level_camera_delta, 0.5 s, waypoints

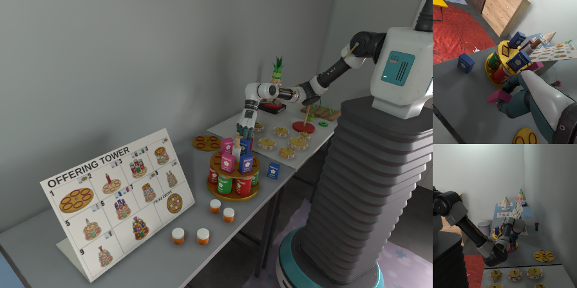R 181 605 1087, 1 100 1, -32 1 -95, 17, tips 15 30 124, 24 61 125, 7 63 125, -10 40 59, -21 40 54. Base. Camera 721, 3 50 86, 100 -6 0

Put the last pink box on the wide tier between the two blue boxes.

R494393487500543500485t501511497i499494498m500495498r500501498l500502497 B500500500
